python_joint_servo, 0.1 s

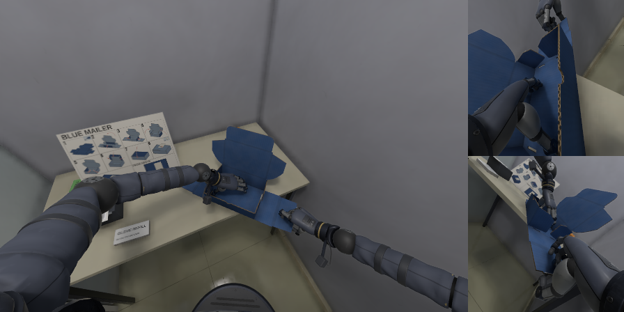R joints 13 59 -62 97 -4 8 46, 422 -201 -7, 27 31 -91, 60 69 41, 31, tips 15 15 107, 16 79 108, 6 43 74, -10 40 66, -21 39 59. L joints 58 27 -93 74 87 -30 -48, 548 45 6, 18 1 -98, -14 99 -1, 96, tips 15 26 115, 21 -119 115, 4 -120 117, -12 -120 113, -28 -117 93. Torso joints 771. Base. Camera 129 4 703, 69 4 -73, 5 -100 0
right.servo_j([0.234, 1.025, -1.076, 1.688, -0.064, 0.135, 0.805])
right.gripper.move(0.031)
right.move_thumb(0.015, 0.015, 0.107)
right.move_index(0.016, 0.079, 0.108)
right.move_middle(0.006, 0.043, 0.074)
right.move_ring(-0.010, 0.040, 0.066)
right.move_little(-0.021, 0.039, 0.059)
left.servo_j([1.015, 0.475, -1.619, 1.283, 1.524, -0.525, -0.841])
left.gripper.move(0.096)
left.move_thumb(0.015, 0.026, 0.115)
left.move_index(0.021, -0.119, 0.115)
left.move_middle(0.004, -0.120, 0.117)
left.move_ring(-0.012, -0.120, 0.113)
left.move_little(-0.028, -0.117, 0.093)
torso.move(0.771)
base.move(0.000, 0.000, 0.000)

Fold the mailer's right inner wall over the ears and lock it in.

right.servo_j([0.275, 1.005, -1.112, 1.704, -0.066, 0.089, 0.817])
left.servo_j([1.006, 0.472, -1.618, 1.271, 1.533, -0.525, -0.855])
left.move_thumb(0.017, 0.024, 0.117)
left.move_index(0.022, -0.119, 0.116)
left.move_middle(0.004, -0.119, 0.118)
left.move_ring(-0.013, -0.121, 0.113)
